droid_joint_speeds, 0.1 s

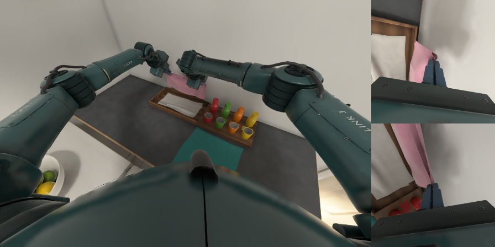R joints 86 -2 -97 54 49 -79 -2, 664 -18 166, 60 -28 -75, 68 -31 66, 2. L joints 79 23 -78 47 -102 46 -90, 749 169 165, 61 -28 -74, 68 -30 67, 2. Torso joints 503. Base. Head 6 52. Camera 104 7 530, 62 6 -78, 10 -99 0

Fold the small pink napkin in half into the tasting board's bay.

[0.00, 0.00, 0.00, 0.00, 0.00, 0.00, 0.00, 0.97, 0.00, 0.00, 0.00, 0.00, 0.00, 0.00, 0.00, 0.97, 0.000, 0.000, 0.000, 0.00, 0.00, 0.00]
